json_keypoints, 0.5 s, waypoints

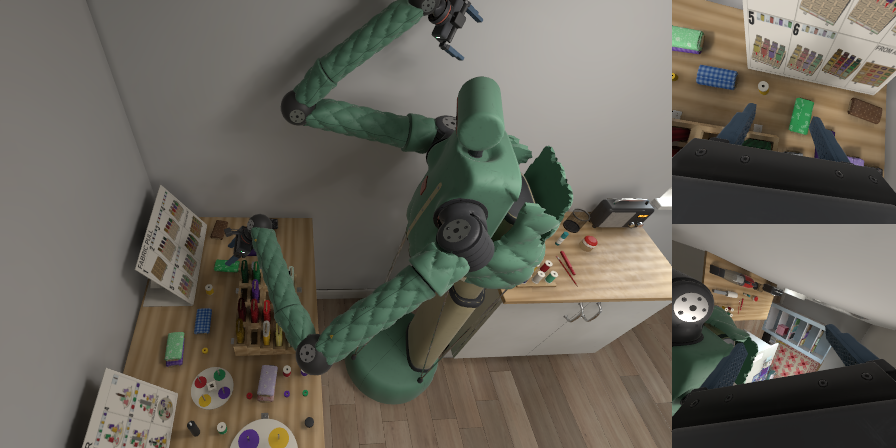R 114 -289 965, -82 -23 -52, -30 -60 74, 110. L 830 76 193, 57 9 -82, 13 -99 -2, 75. Base. Camera 485 950 1462, -3 -65 -76, -99 -7 10
{"right": {"points": [212.8, -261.7, 1027.8, 133.5, -249.7, 917.4, 94.4, -327.9, 1013.5]}, "left": {"points": [761.4, 64.6, 290.8, 836.2, 28.4, 192.0, 823.5, 122.8, 193.7]}, "base": [0.0, 0.0, 0.000]}

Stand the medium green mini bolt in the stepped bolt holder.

{"right": {"points": [212.3, -262.8, 1027.7, 133.0, -250.8, 917.2, 93.8, -329.0, 1013.4]}, "left": {"points": [899.3, 26.4, 263.8, 898.7, -19.9, 143.2, 890.1, 75.6, 144.7]}}
